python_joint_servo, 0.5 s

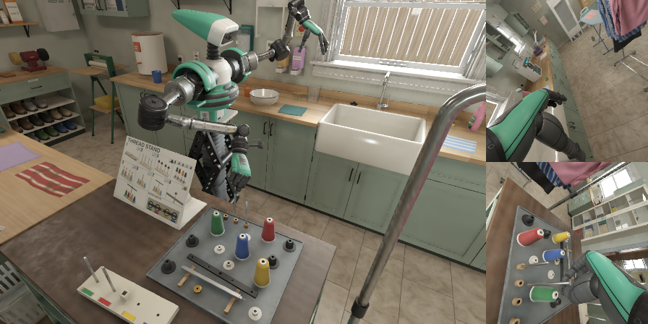R joints 54 88 -76 127 36 -92 79, 336 -450 196, -27 -31 -91, 75 -67 0, 0, tips 15 37 124, 16 55 126, 6 44 66, -9 40 59, -20 39 54. L joints 104 52 -52 103 80 -112 44, 425 230 600, 0 1 -100, -100 0 0, 96, tips 15 12 123, 21 -106 124, 4 -106 125, -13 -107 122, -28 -104 102. Torso joints 448. Base. Camera 690 -1168 826, -35 77 -53, 91 42 1
right.servo_j([0.950, 1.540, -1.321, 2.215, 0.625, -1.606, 1.385])
right.gripper.move(0.000)
right.move_thumb(0.015, 0.037, 0.124)
right.move_index(0.016, 0.055, 0.126)
right.move_middle(0.006, 0.044, 0.066)
right.move_ring(-0.009, 0.040, 0.059)
right.move_little(-0.020, 0.039, 0.054)
left.servo_j([1.809, 0.908, -0.903, 1.799, 1.388, -1.952, 0.767])
left.gripper.move(0.096)
left.move_thumb(0.015, 0.012, 0.123)
left.move_index(0.021, -0.106, 0.124)
left.move_middle(0.004, -0.106, 0.125)
left.move_ring(-0.013, -0.107, 0.122)
left.move_little(-0.028, -0.104, 0.102)
torso.move(0.448)
base.move(0.000, 0.000, 0.000)

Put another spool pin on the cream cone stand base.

right.servo_j([0.938, 1.702, -1.291, 2.016, 0.667, -1.240, 1.096])
right.move_thumb(0.016, 0.045, 0.122)
right.move_index(0.017, 0.048, 0.123)
right.move_middle(0.006, 0.044, 0.067)
right.move_ring(-0.010, 0.040, 0.059)
left.servo_j([1.809, 0.910, -0.902, 1.799, 1.388, -1.952, 0.767])
